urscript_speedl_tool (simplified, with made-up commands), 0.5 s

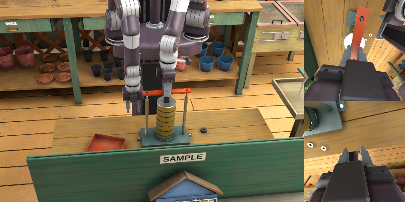R -69 1084 1317, 1 100 0, -99 0 -12, 40. L 79 895 1213, 0 100 -1, -13 1 99, 23. Base. Camera 1168, 1 62 79, 100 -2 0

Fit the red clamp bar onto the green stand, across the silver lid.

right: speedl(in_tool([0.000, 0.000, 0.000, 0.00, 0.00, 0.00]), a=5)
right: rq_move(148)
left: speedl(in_tool([-0.001, 0.000, 0.017, 0.00, 0.00, 0.01]), a=5)
left: rq_move(221)
set_base([0.000, 0.000, 0.000])
